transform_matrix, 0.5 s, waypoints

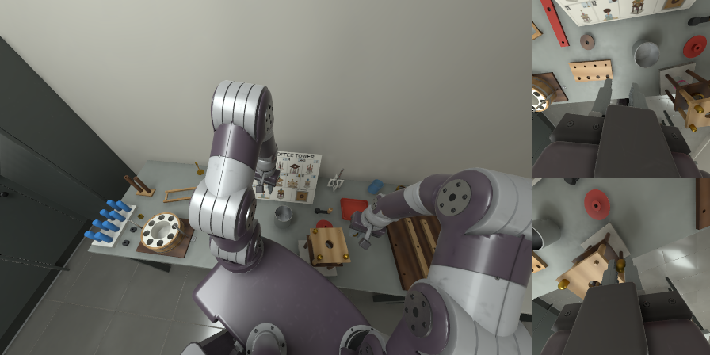R 386 -74 279, 1 0 -100, 30 -96 0, 17. L 312 299 317, 0 0 -100, 25 -97 0, 33. Base. Head 39 54. Camera -1 46 960, 45 36 -81, 63 -78 0
right matrix: 0.955 0.295 0.009 0.386 0.295 -0.955 -0.002 -0.074 0.008 0.005 -1.000 0.279; gripper: 0.017
left matrix: 0.968 0.250 0.004 0.312 0.250 -0.968 0.003 0.299 0.004 -0.002 -1.000 0.317; gripper: 0.033
base: 0.000 0.000 0.000
head: 0.676 0.951

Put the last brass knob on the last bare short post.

right matrix: 0.955 0.296 0.000 0.370 0.296 -0.955 0.000 -0.023 0.000 0.000 -1.000 0.295; gripper: 0.000
left matrix: 0.968 0.250 0.004 0.312 0.250 -0.968 0.002 0.300 0.005 -0.001 -1.000 0.317
head: 0.674 0.952
